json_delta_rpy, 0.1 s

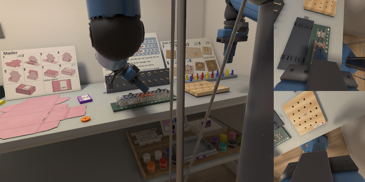R 435 -187 163, 14 0 -99, 0 -100 0, 2. L 425 168 64, 21 -64 -74, -95 -31 1, 4. Base. Camera -223 172 250, 96 4 -28, 2 -100 -8

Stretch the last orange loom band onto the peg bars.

{"right": {"grip": 0.06}, "left": {"position": {"x": 0.4, "y": 0.2, "z": 2.2}, "grip": 0.07}}
